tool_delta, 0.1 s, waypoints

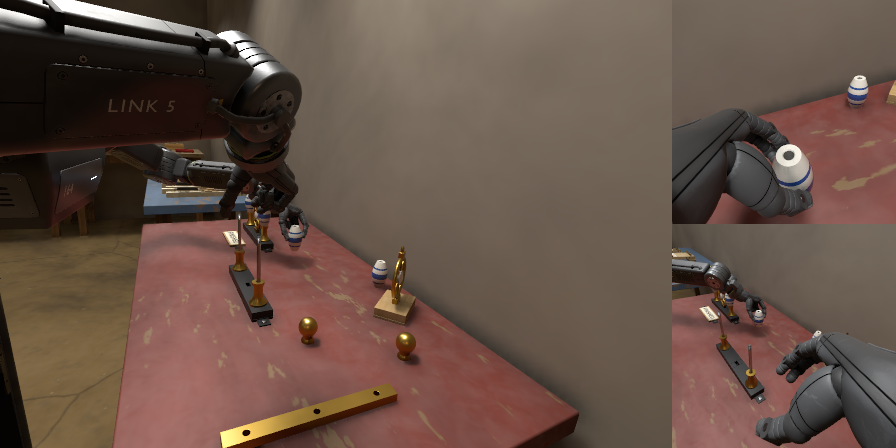R -117 109 453, -47 83 30, 53 0 85, 46, tips 12 10 105, 20 68 105, 5 69 105, -9 34 55, -18 32 50. L -92 291 908, 27 87 -42, -84 0 -55, 33, tips 14 -12 105, 20 -58 105, 3 -58 102, -8 -34 56, -18 -33 50. Camera 386, 2 27 96, 100 -7 0

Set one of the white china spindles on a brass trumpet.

R500500500500499500499t501499500i500500500m500501499r500499501l500500500 L506511491500500499485t501489499i499504499m500503499r500500498l500501500
